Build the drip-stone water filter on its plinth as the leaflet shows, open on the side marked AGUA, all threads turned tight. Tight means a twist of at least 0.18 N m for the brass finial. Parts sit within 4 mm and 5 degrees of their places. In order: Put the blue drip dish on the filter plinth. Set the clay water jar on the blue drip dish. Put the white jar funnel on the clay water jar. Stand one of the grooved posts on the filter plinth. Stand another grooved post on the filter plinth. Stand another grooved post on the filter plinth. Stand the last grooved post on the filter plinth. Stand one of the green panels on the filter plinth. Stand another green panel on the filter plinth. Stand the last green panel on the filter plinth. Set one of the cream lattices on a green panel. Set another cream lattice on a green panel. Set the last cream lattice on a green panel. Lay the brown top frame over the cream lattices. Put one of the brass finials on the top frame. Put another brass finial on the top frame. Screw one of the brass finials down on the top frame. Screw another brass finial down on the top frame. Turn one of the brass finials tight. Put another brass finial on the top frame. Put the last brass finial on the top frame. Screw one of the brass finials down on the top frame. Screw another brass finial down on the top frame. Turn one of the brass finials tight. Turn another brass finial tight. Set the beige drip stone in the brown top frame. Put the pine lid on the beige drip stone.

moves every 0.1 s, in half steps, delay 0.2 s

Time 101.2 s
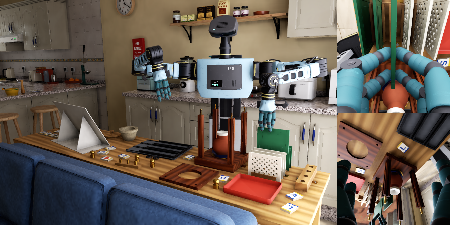C512 R493556613521598498510500600112t519434631i519566631m481566631r481434631e456523683 L611591576499600499443499418000t518508631i519491631m481491631r481508631e680524609

L467390520502452499500e470452489
L453400528502448499500e459448486
L438410535502448499500
L426424543502448499500
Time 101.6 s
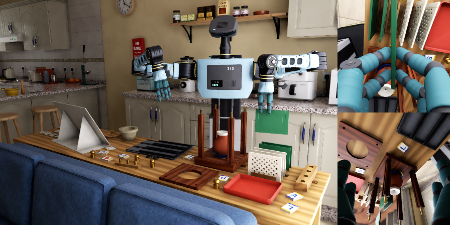C512 R493556613521598498510500600112t519434631i519566631m481566631r481434631e456523683 L608568578500600499461499408000t518508631i519491631m481491631r481508631e678517609

L417436545500448500500
L411446550500448500500
L410454552501446502500e422452486
L407458554501448502500e418452491
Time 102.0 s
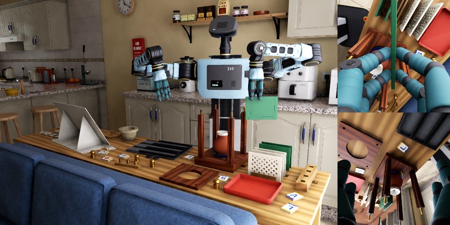C512 R493556613521598498510500600112t519434631i519566631m481566631r481434631e456523683 L597554584501600500491500400000t518508631i519491631m481491631r481508631e669509606

L407458554501448502500e415452497
L405460553500448500500e411456501
L407460554500446500500e410458506
L407460554500446503500e410460512
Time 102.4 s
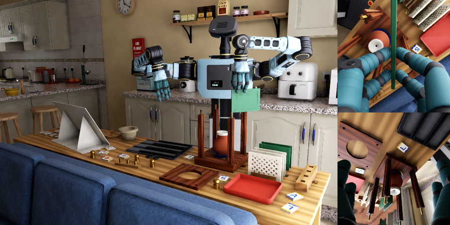C512 R493556613521598498510500600112t519434631i519566631m481566631r481434631e456523683 L583548591501600500518500402000t518508631i519491631m481491631r481508631e656500604

L407462554500448503500e409462518
L405464553500448503500e407464524
L405476553500448503500e407472527
L405492553500448503500e409480529
